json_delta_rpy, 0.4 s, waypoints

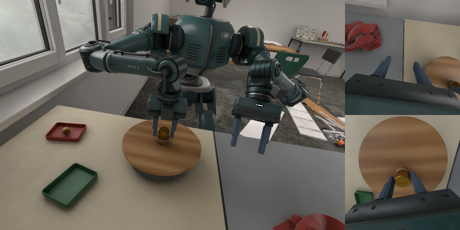R 467 -191 103, 1 -1 -100, 8 100 -1, 44. L 586 17 165, 57 -22 -79, -36 -93 -1, 60. Base. Camera 914 -251 460, -83 15 -54, 10 99 12

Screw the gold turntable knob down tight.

{"right": {"position": {"x": -0.2, "y": 0.0, "z": 0.2}, "rotation": {"roll": 0.0, "pitch": 0.0, "yaw": 47.4}}, "left": {"position": {"x": -0.1, "y": -0.2, "z": 0.0}}, "base": {"forward": 0.1, "left": 0.0, "turn_left": 0.0}}
